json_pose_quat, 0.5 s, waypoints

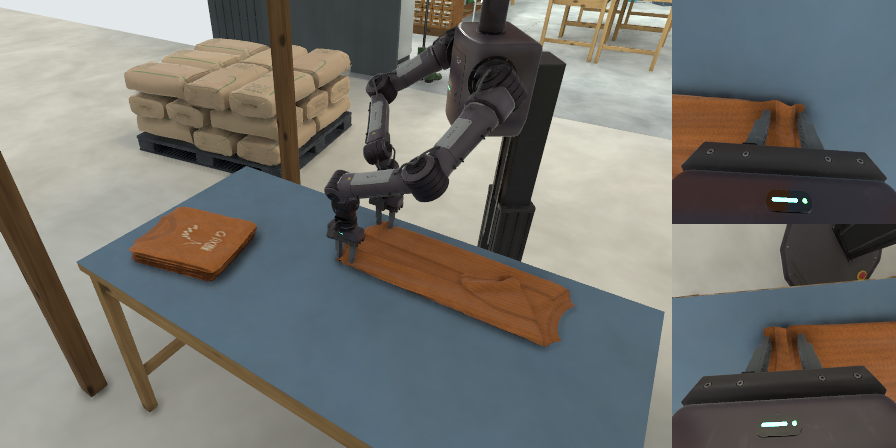R 316 6 17, 0 0 -100, -83 56 0, 37. L 458 195 17, 0 0 -100, 82 -57 0, 38. Base. Camera 480 1378 962, 1 -82 -57, -100 0 -1
{"right": {"position": [0.316, 0.006, 0.017], "rotation": [0.001, -0.466, 0.885, -0.001], "gripper": 0.037}, "left": {"position": [0.458, 0.195, 0.017], "rotation": [0.001, 0.887, 0.462, 0.000], "gripper": 0.038}, "base": [0.000, 0.000, 0.000]}

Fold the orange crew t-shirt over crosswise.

{"right": {"position": [0.316, 0.005, 0.013], "rotation": [-0.004, -0.466, 0.885, 0.001], "gripper": 0.030}, "left": {"position": [0.458, 0.195, 0.015], "rotation": [0.002, 0.887, 0.462, 0.000], "gripper": 0.019}}
